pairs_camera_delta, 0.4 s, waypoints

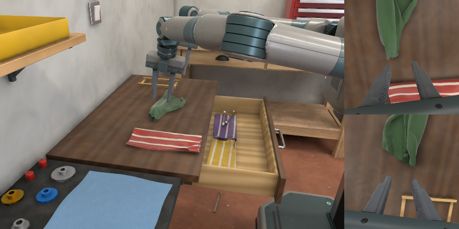R 30 -205 1328, -17 93 31, -96 -23 14, 45. L -40 -64 1046, -12 83 54, 97 22 -12, 45. Base. Camera 1333, 1 -89 -45

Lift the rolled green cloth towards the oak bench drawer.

R: position x=+5 y=+19 z=-11 rotation rx=+1.8 ry=+0.4 rz=-0.8 grip=-4 | L: position x=+0 y=+0 z=+0 | base forward=+0 left=+0 turn_left=+0.0
